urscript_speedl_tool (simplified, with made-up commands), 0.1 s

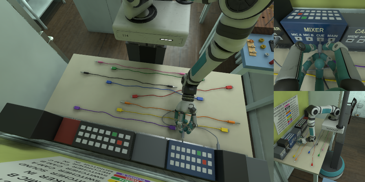R 196 676 82, -15 44 -88, -53 72 45, 23, tips 0 -28 146, 27 -9 147, 5 9 145, 12 -17 93, -9 -1 145. Base. Camera 735, -6 91 41, 100 7 0

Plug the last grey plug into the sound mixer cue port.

speedl(in_tool([0.002, -0.002, 0.011, 0.00, 0.00, 0.00]), a=5)
rq_move(242)
set_thumb([0.000, 0.000, 0.000])
set_index([0.000, 0.000, 0.000])
set_middle([0.000, 0.000, 0.000])
set_ring([0.000, 0.000, 0.000])
set_little([0.000, 0.000, 0.000])
set_base([0.000, 0.000, 0.00])
